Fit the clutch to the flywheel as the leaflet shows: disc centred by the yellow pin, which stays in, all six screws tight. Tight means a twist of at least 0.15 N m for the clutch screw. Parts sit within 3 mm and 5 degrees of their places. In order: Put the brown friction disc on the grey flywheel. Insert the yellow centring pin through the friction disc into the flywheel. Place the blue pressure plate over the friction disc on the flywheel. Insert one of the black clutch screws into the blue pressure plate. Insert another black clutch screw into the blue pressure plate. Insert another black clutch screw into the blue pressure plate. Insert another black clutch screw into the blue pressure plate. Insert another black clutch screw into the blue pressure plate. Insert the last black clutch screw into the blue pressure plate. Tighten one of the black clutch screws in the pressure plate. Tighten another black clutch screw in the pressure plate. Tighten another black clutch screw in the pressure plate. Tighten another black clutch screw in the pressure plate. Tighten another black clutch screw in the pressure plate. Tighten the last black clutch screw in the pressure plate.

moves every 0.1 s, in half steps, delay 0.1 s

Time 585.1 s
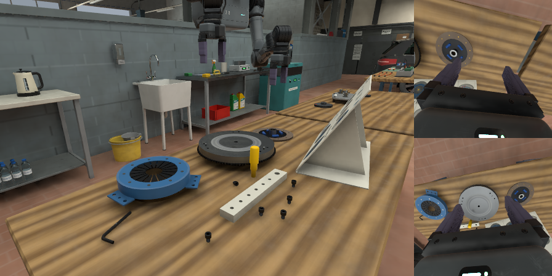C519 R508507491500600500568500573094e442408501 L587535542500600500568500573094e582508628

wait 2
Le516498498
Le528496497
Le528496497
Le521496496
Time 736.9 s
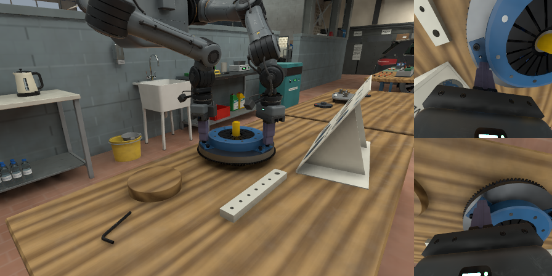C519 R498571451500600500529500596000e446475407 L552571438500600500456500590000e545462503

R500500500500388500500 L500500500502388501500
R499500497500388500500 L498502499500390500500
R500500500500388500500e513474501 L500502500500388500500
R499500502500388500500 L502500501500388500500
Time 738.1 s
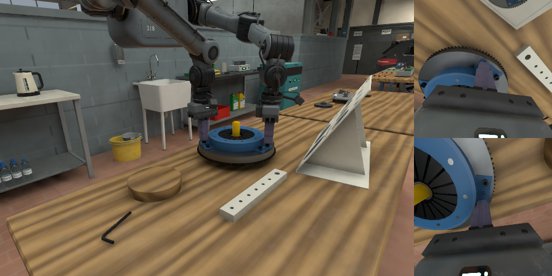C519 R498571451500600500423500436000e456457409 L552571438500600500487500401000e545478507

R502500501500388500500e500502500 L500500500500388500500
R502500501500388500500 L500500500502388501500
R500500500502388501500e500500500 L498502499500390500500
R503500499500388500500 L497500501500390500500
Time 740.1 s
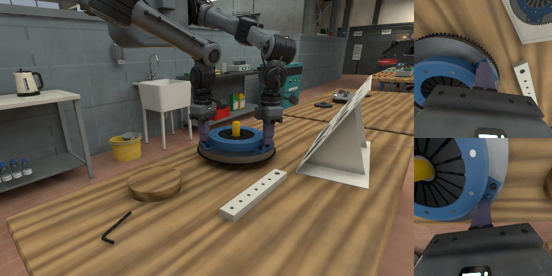C519 R498572451500600500434500425000e449470407 L552572439500600500503500400000e544479507

R499508502500616500500e487530501 L501508498498614499500
R499508502500616500500e487528501 L501508498498614499500
R497508501500614500500e494510499 L500508500498614499500
R495508502500612500500e496506500 L498508499498614499500
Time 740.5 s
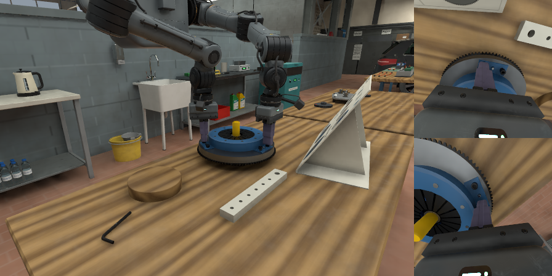C519 R498572451500600500400500501000e446475407 L552572439500600501427500432000e544476505

R495508502500614500500e496508500 L498508499500614500500
R496508505500614500500e498502499 L499508502500614500500
R498508506500614500500e498504499 L503508503500614500500
R499508506501614498500e502500501 L504508506500614500500
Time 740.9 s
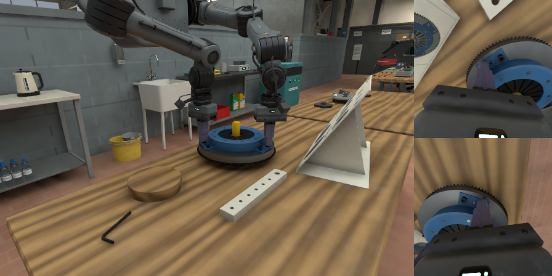C519 R497572450500600499435501576000e446475407 L552572438500600500401500511000e545471504

R503508503501614498500e499506502 L505508504500614500500e498472490
R504508502500614500500e501506503 L505508504501614498500e495480491
R504506502500614500500e502502501 L506506502501614498500e493486495
R504502500500604500500 L504502502500604500500
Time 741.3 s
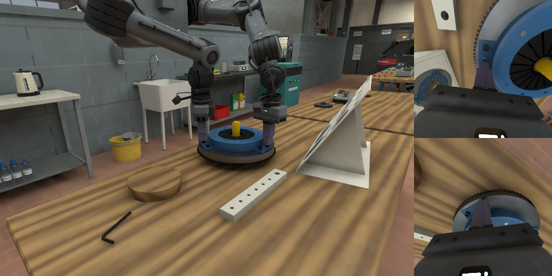C519 R497572451500600500515500599000e446475407 L552572438500600500444500583000e544465503

R497498497 L507498499
R488492497498506499500 L510492496500506500500
L507492494500492500500
R498498499500496500500
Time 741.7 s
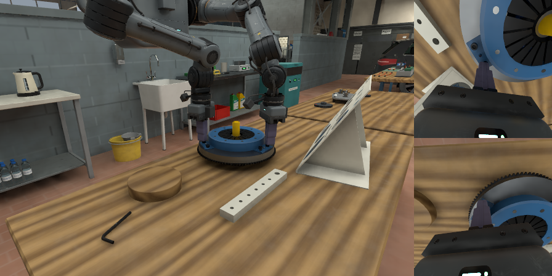C519 R496571451500600499555501583000e445476407 L554571438500600500484500599000e544463502

hold
hold
R500500500500476500518 L500502500500476500518
R500500500500448500500 L500502500500448500500
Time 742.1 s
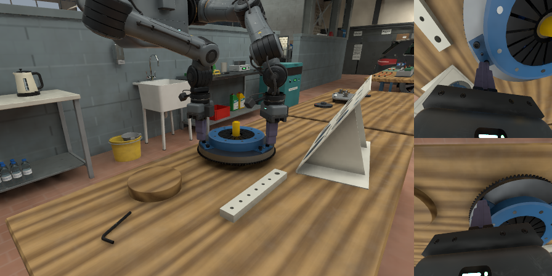C519 R496571451500600499554501584000e445476407 L554571437500600500482500598000e543463501

R500500500500420500500e508478497 L499500502500422500500
R500500500500400500500 L500498500500402500500
R500500500500390500500 L502500501500394500500
R499502502500388500500e511478500 L502502501500392500500
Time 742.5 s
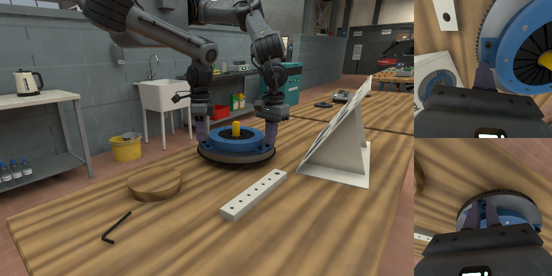C519 R496571450500600499500501600018e446472406 L554571437500600500432500574006e544466503

R500500500500388500500 L500502500500392500500
R500500500502388501500e513472501 L498500499500392500500
R500500500500388500500 L500500500500392500500
R500500500500388500500 L500502500500392500500
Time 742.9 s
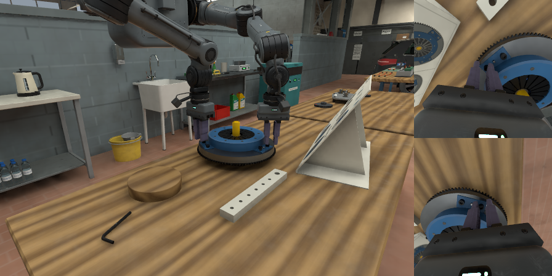C519 R496571451500600500424500565018e449467406 L554571437500600500400500500018e544471504

R499500502500388500500e517470505 L500502500500392500500
R500500500500388500500 L500500500500392500500
R501500498500388500500 L500500500500394500500
R500500500500388500500e517470507 L499500502500396500500
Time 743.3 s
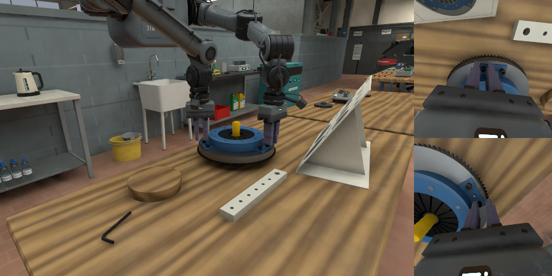C519 R496571451500600500401500485018e452460407 L554571437500600500433500426018e544476505

R500500500500390500500e513476505 L498502504500410500500
R500500500500388500500e504492502 L499502508502426501500
R500500500500388500500e500500500 L497504507500452500500
R500500500500388500500e500500500 L498508504500476500500
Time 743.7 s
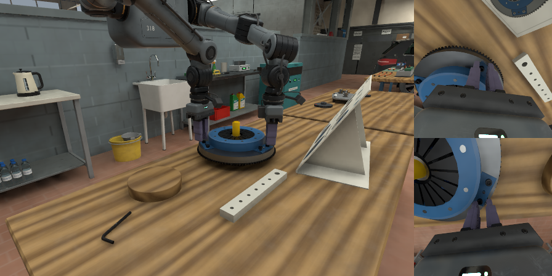C519 R496571451500600500437500422018e455456409 L554571438500600500489500401018e544479506

R500500500500390500500e500498500 L499508502500490500500
R501500498500392500500e500498500 L500506500
R503502497500404500500
R506502496500422500500e498506499
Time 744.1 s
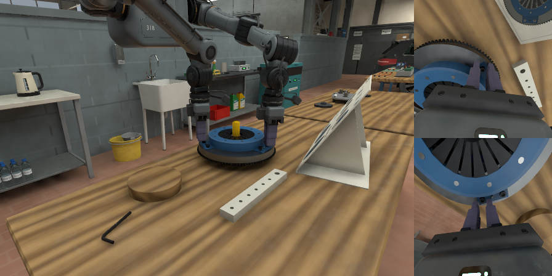C519 R496571450500600500517500402018e455456409 L553572439500600500507500400018e544480507

R506504496500448500500
R502508496500472500500
R503508499500488500500
R500506500
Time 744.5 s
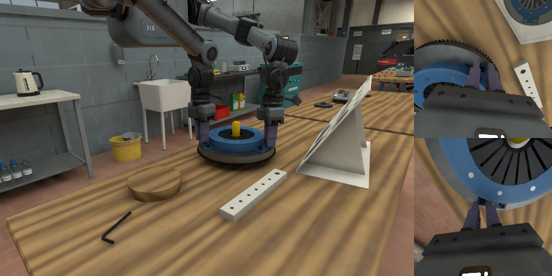C519 R497572450500600500565500424018e455457409 L554573439500600500507500400018e544480507

hold
R500502500
hold
R500500500
